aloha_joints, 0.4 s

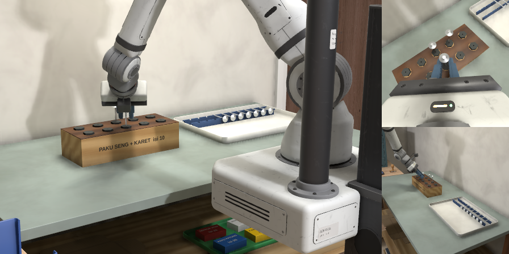R joints -31 33 119 -86 40 139, 584 149 112, 60 -38 -70, -53 -85 0, 15. Torso joints 574. Base. Camera -813 948 506, 78 -56 -26, -58 -81 0
[-0.539, 0.575, 2.082, -1.501, 0.690, 2.427, 0.14, 0.574, 0.000, 0.000, 0.000]

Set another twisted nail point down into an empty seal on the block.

[-0.566, 0.531, 2.100, -1.444, 0.699, 2.388, 0.00, 0.574, 0.000, 0.000, 0.000]
